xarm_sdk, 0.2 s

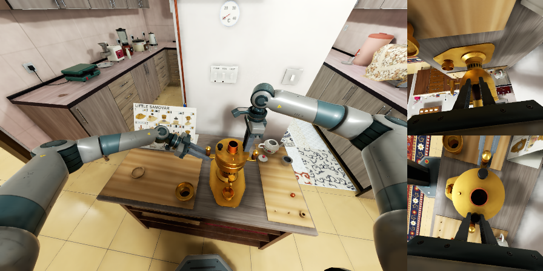R 570 -222 1040, 0 1 -100, 100 -9 0, 25. L 593 -40 952, -12 -85 -51, 99 -14 0, 24. Camera 140 -4 1522, 73 -3 -68, -4 -100 0
right.set_servo_cartesian([569.7, -222.3, 1040.1, -179.9, -0.3, 84.7])
right.set_gripper_position(165)
left.set_servo_cartesian([593.2, -40.0, 951.8, -179.5, 59.2, 82.6])
left.set_gripper_position(158)

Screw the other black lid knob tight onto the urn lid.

right.set_servo_cartesian([569.9, -222.7, 1040.3, -179.8, -0.3, 81.3])
right.set_gripper_position(265)
left.set_servo_cartesian([592.9, -40.1, 951.9, -179.6, 59.3, 82.5])
left.set_gripper_position(3)
